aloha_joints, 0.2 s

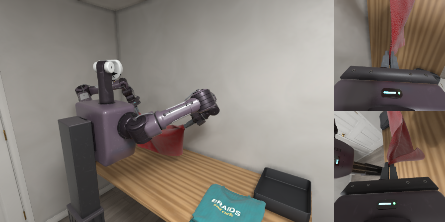R joints 120 37 -128 74 -58 80 -116, 522 -149 406, -37 71 -60, 85 -1 -53, 3. L joints 141 69 -123 108 -77 14 -143, 513 331 411, 37 -14 -92, -93 0 -37, 3. Torso joints 825. Base. Camera -375 -772 779, 73 64 -24, 66 -75 0
[2.467, 1.213, -2.147, 1.884, -1.349, 0.246, -2.494, 0.03, 2.088, 0.641, -2.234, 1.283, -1.015, 1.396, -2.030, 0.02, 0.825, 0.000, 0.000, 0.000]

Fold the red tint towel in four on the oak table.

[2.467, 1.219, -2.148, 1.895, -1.356, 0.244, -2.492, 0.00, 2.071, 0.544, -2.347, 1.192, -1.010, 1.577, -2.010, 0.00, 0.825, 0.000, 0.000, 0.000]
